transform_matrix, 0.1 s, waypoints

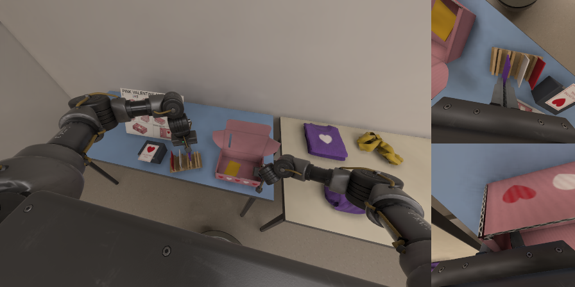R 542 -143 23, 47 0 -88, -1 100 0, 24. L 521 257 163, 14 1 -99, -37 93 -4, 3. Base. Camera 123 18 773, 60 14 -79, 23 -97 0
right matrix: -0.881 -0.005 0.472 0.542 -0.006 1.000 0.000 -0.143 -0.472 -0.003 -0.881 0.023; gripper: 0.024
left matrix: -0.920 -0.367 0.137 0.521 -0.368 0.930 0.014 0.257 -0.133 -0.038 -0.990 0.163; gripper: 0.003
base: 0.000 0.000 0.000

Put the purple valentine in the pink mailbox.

right matrix: -0.879 -0.006 0.476 0.543 -0.007 1.000 0.001 -0.143 -0.476 -0.003 -0.879 0.022
left matrix: -0.970 -0.120 0.209 0.505 -0.155 0.974 -0.163 0.166 -0.185 -0.190 -0.964 0.170; gripper: 0.000
